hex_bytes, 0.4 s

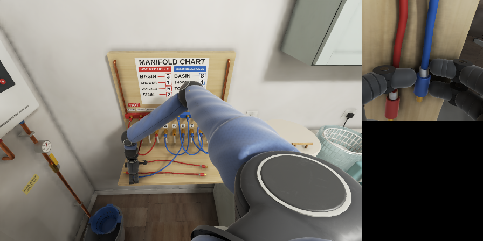R -305 974 657, -7 100 0, 15 1 -99, 14, tips 0 -19 158, 15 17 160, -15 18 160. Base. Head -48 37. Camera 978, 0 60 80, 100 0 0

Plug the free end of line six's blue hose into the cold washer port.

800800800800800800FFF8008247DC8007D77EA8007D47EC800800800800800
